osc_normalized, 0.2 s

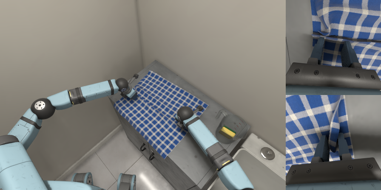R 468 -555 917, 12 -12 -99, -71 -70 0, 22. L 668 -242 919, 22 -21 -95, -71 -71 0, 40. Camera 78 -403 1839, 54 9 -84, 4 -100 -8

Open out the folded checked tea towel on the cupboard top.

[-0.028, -0.025, 0.006, -0.006, 0.001, 0.002, 0.40, 0.000, 0.000, 0.000, 0.000, 0.000, 0.000, 0.14]
